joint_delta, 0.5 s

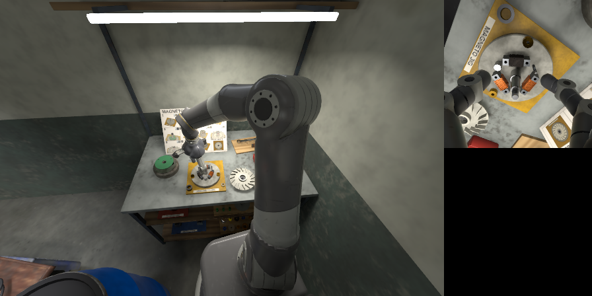R joints 18 21 41 111 -34 63 -7, 526 140 141, 1 0 -100, 93 36 1, 68, tips 0 -49 176, 30 125 157, 0 42 178, -30 124 157. Torso joints 630. Camera 19 136 752, 69 -18 -70, -25 -97 0

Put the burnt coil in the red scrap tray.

R495507495504496491509497t500504500i500500499m500501500r500501500
